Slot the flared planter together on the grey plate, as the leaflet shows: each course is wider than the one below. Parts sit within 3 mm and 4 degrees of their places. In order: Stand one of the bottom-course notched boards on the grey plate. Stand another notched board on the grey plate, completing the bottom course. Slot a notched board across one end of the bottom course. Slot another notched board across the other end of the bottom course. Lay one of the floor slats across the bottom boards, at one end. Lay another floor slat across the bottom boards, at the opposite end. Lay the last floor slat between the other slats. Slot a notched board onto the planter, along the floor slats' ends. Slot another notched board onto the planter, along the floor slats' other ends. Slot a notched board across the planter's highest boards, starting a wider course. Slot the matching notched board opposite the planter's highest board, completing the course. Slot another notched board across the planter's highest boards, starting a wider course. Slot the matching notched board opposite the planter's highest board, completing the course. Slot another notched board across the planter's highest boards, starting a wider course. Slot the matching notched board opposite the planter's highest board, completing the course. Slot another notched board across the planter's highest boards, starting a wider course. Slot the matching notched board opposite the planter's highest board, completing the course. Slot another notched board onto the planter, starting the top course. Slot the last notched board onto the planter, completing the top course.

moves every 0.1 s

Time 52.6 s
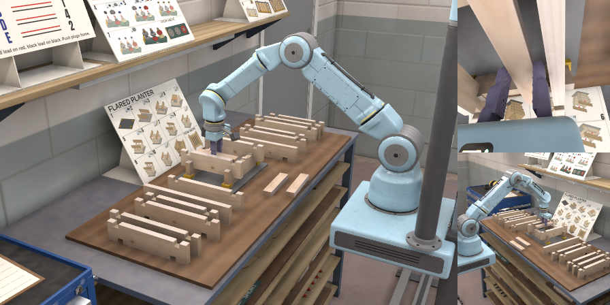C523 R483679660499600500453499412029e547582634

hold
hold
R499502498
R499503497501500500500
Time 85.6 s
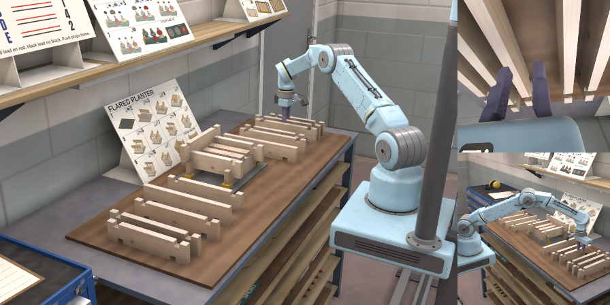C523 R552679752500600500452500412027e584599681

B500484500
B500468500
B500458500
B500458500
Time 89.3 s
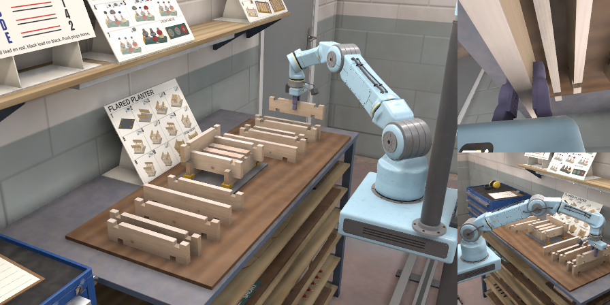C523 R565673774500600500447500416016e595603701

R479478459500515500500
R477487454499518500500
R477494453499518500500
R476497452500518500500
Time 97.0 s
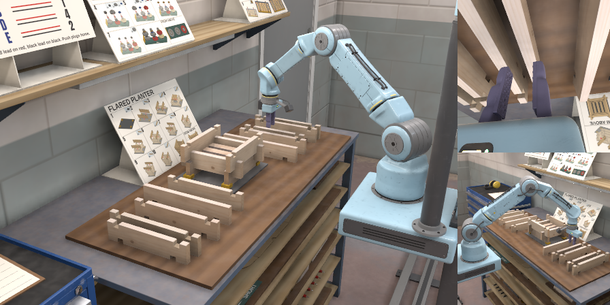C523 R535679732500600500452500412027e579583679

hold
R503502507
R510505518
R513509524
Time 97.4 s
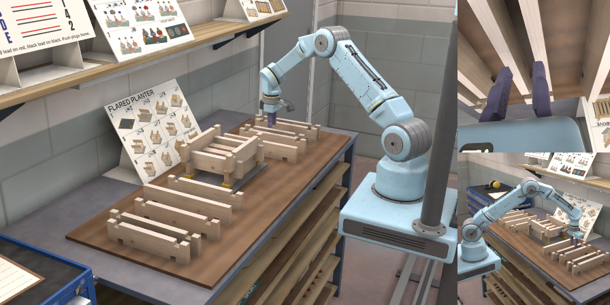C523 R538680738500600500452500412027e580585681

R510512519
R506516511
R502522504
R500524501
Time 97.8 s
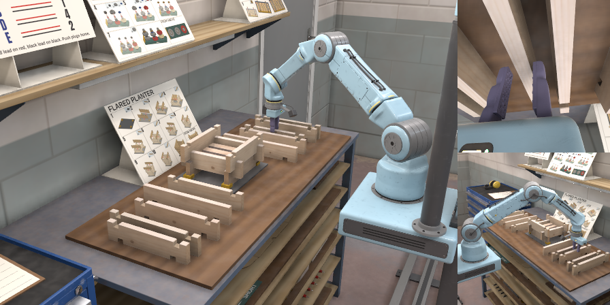C523 R540688742500600500452500412027e580591686

R500523501
R501517502
R501510502
R501505501
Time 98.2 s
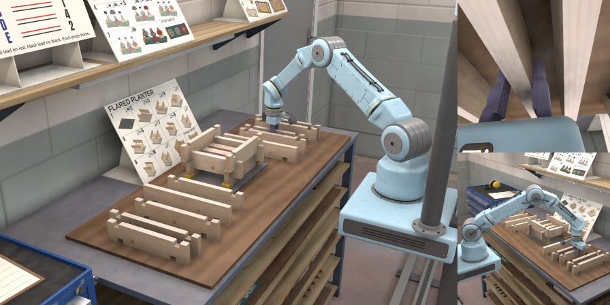C523 R540695742500600500452500412027e579595688

hold
hold
R500499500500500500473
hold
hold
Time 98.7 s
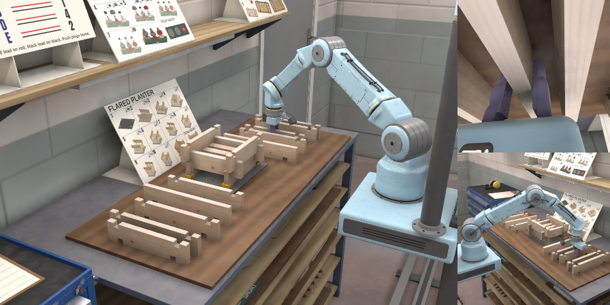C523 R540695742500600500452500412020e579595688

hold
hold
hold
hold
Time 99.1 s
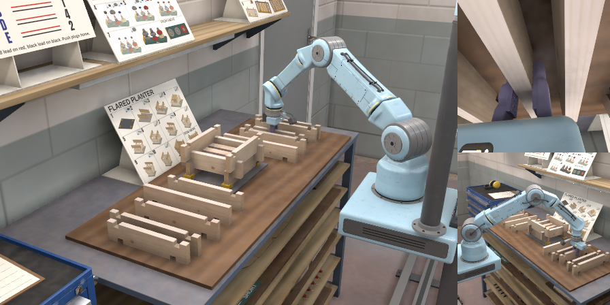C523 R540695742500600500452500412016e579595688

hold
R500488500
R500474500
R500460500
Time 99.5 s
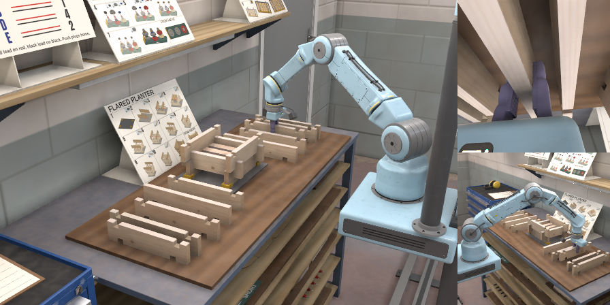C523 R540687742500600500452500412016e580592687

R498453498
R492454489
R485460480
R477471471
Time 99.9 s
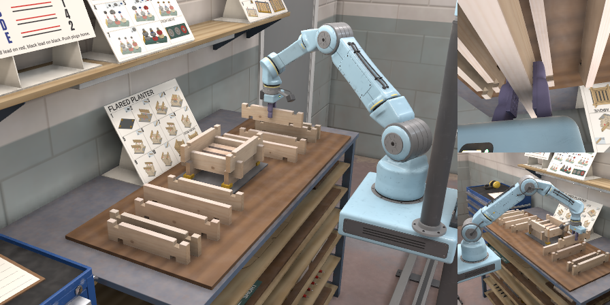C523 R536669736500600500452500412016e581582679

R473479465e494485479
R470486461
R470490461
R469492460
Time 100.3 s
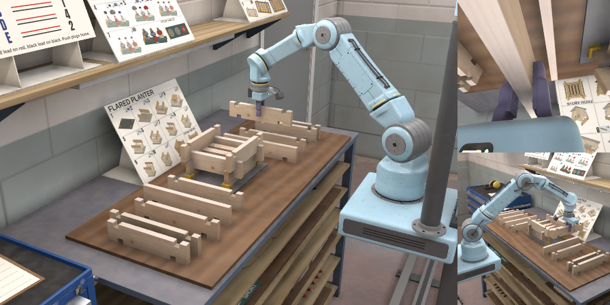C523 R523663720500600500452500412016e577577670

R470492460
R471492461
R470492461
R469493460
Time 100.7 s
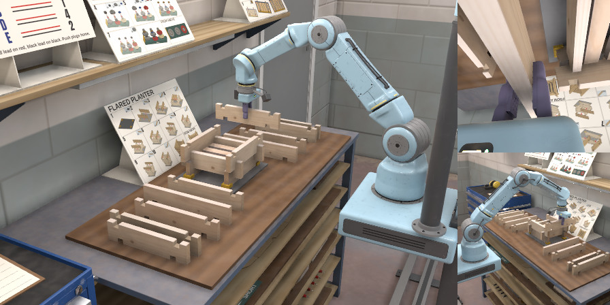C523 R510660703500600500452500412016e571574661

R471494462
R477500471
R485506481
R493506491
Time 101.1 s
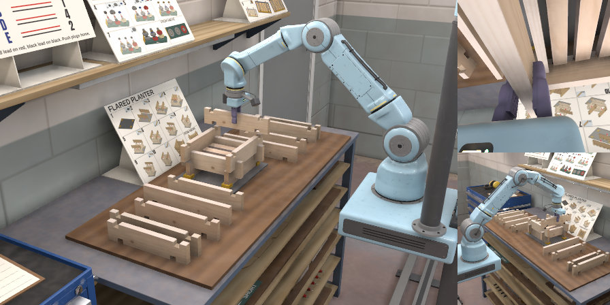C523 R501660692500600500452500412016e566575655

R498502497500500501500
hold
hold
R500503501
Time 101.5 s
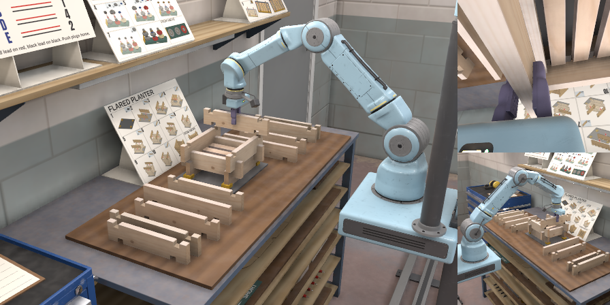C523 R500661691499600500452500412016e566575654

R500506501
R500510500
R500512500
R500512500
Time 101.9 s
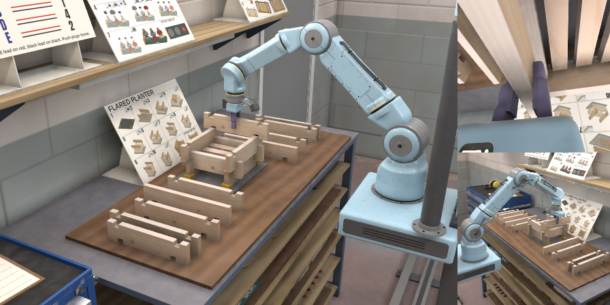C523 R500665691499600500452500412016e565576655

R500510500
R500510500
R500509499
R500506499
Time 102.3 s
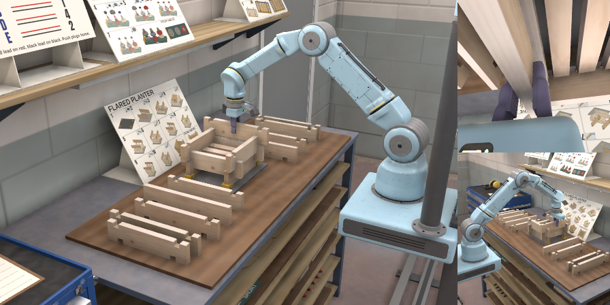C523 R501669691500600500452500412016e564578656

hold
hold
R500501500500500500511
hold
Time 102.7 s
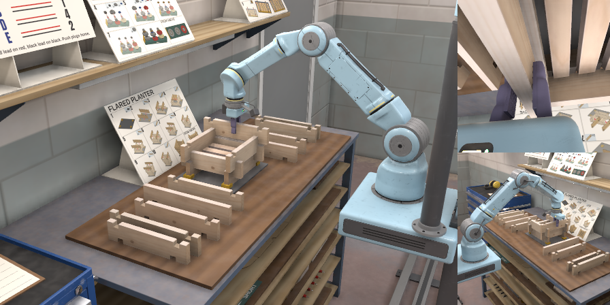C523 R500669691500600500452500412023e563578656

hold
hold
R499498500
R499495498
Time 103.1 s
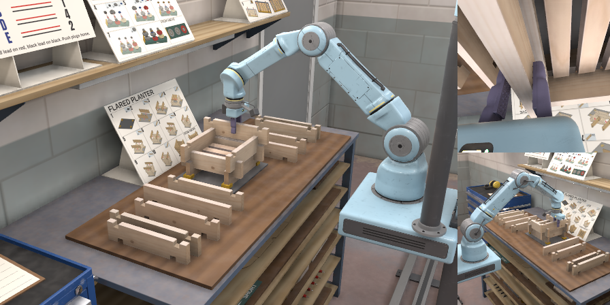C523 R500669691500600500452500412027e563578656

R499488498
R500478499
R500466499
R499456499
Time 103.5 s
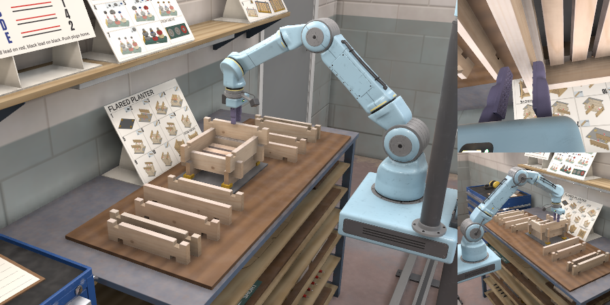C523 R500657691500600500452500412027e566575654

R496457490
R491468475
R486482462
R484499457
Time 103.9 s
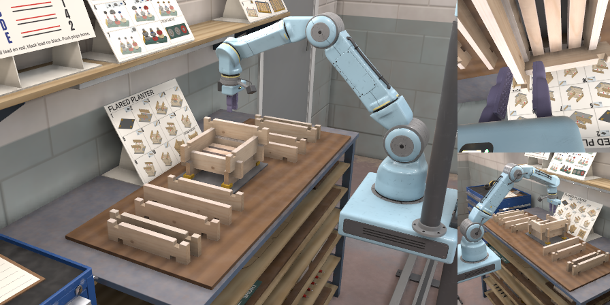C523 R496646679500600500452500412027e567570647

R483510454
R484515454
R484517453
R483517454
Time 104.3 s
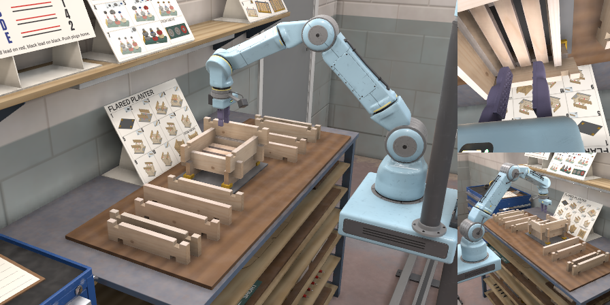C523 R488652659500600500452500412027e563571638

R483517455
R484517455
R484517454
R483516454
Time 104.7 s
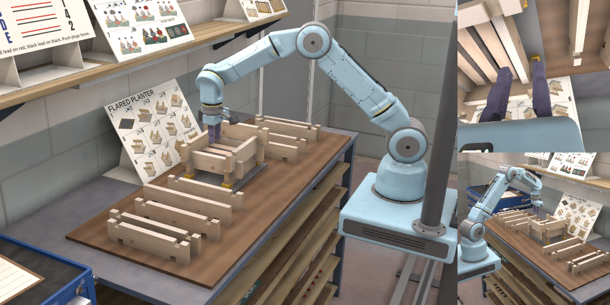C523 R481659639500600500452500412027e556574630

R483517455
R483517454
R483517454
R484517455
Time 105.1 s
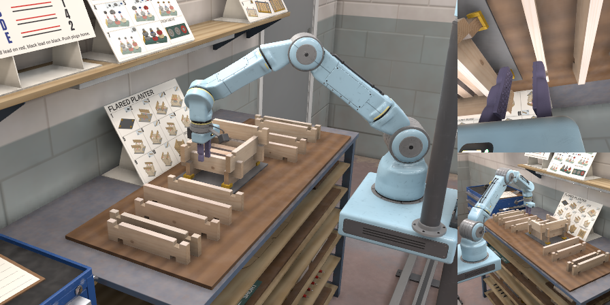C523 R474667619500600500452500412027e549580620

R484517455
R484517455
R483517455
R483517455
